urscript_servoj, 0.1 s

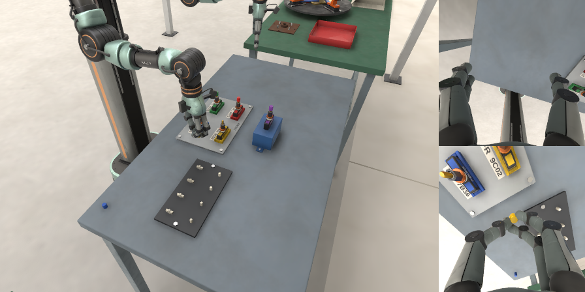R joints 17 11 80 9 -94 24, 519 -319 913, 5 -3 -100, 90 -43 5, 0, tips 0 -8 144, 12 14 147, -12 -1 142. L joints 19 4 93 4 -111 108, 510 258 994, 0 0 -100, 31 -95 0, 126, tips 0 75 145, 12 -74 147, -12 -74 147. Torso joints 885. Base. Camera 869 -894 1512, -30 64 -70, 91 42 0
servoj([0.2899, 0.1851, 1.3961, 0.1516, -1.6400, 0.4144]) # right
rq_move(255) # right
set_thumb([0.000, -0.008, 0.144]) # right
set_index([0.012, 0.014, 0.147]) # right
set_middle([-0.012, -0.001, 0.142]) # right
servoj([0.3285, 0.0614, 1.6221, 0.0617, -1.9445, 1.8936]) # left
rq_move(0) # left
set_thumb([0.000, 0.075, 0.145]) # left
set_index([0.012, -0.074, 0.147]) # left
set_middle([-0.012, -0.074, 0.147]) # left
set_torso([0.885])
set_base([0.000, 0.000, 0.0000])

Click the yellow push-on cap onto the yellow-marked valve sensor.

servoj([0.3511, 0.0525, 1.3675, 0.0222, -1.6547, 0.3821]) # right
rq_move(254) # right
set_thumb([0.000, 0.006, 0.137]) # right
set_index([0.012, -0.008, 0.137]) # right
set_middle([-0.012, -0.007, 0.139]) # right
servoj([0.3281, 0.0619, 1.6222, 0.0630, -1.9445, 1.8939]) # left
